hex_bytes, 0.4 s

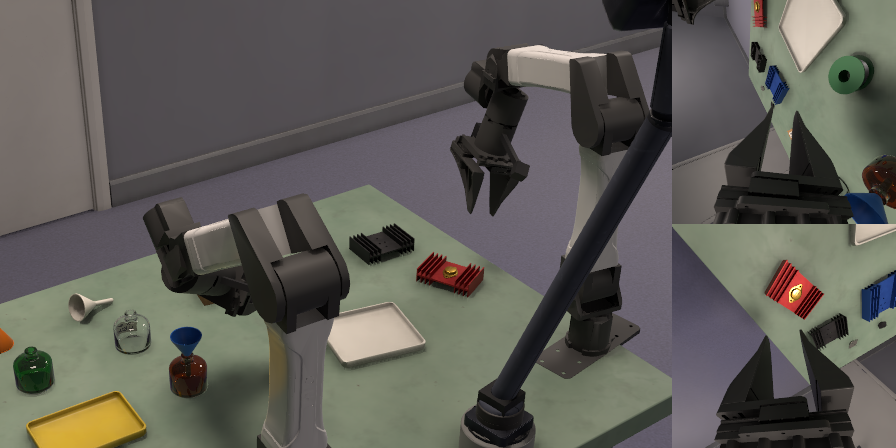R 259 881 1606, -26 96 -4, -92 -26 -30, 40. L -80 874 1333, 38 53 75, -38 83 -40, 28. Camera 1005, 1 50 87, 100 -2 0

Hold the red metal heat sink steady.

79481B8207A097AA4977788467EAA0758933B67A12
